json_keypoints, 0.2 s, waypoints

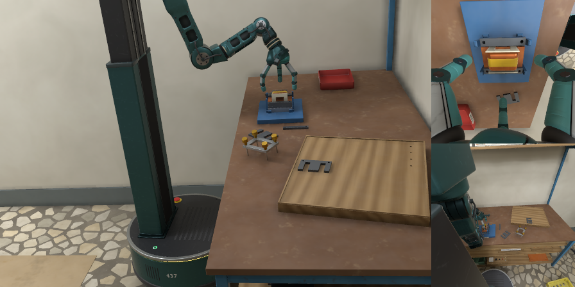R 469 79 119, 0 -1 -100, -88 48 0, 122, tips 0 -69 152, 60 35 152, -60 35 152. Base. Camera 622 -1857 774, -20 88 -42, 98 18 -10
{"arm": {"points": [469.2, 79.2, 238.8, 531.9, 44.9, 119.1, 406.8, 112.4, 118.5], "thumb": [0.0, -69.5, 152.3], "index": [60.1, 34.7, 152.4], "middle": [-60.0, 34.6, 152.3]}, "base": [0.0, 0.0, 0.000]}

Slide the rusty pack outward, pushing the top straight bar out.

{"arm": {"points": [468.9, 80.7, 238.2, 532.6, 47.4, 118.6, 406.8, 113.9, 117.7], "index": [60.4, 35.0, 152.3], "middle": [-60.4, 35.0, 152.5]}, "base": [-0.1, 0.0, -0.001]}
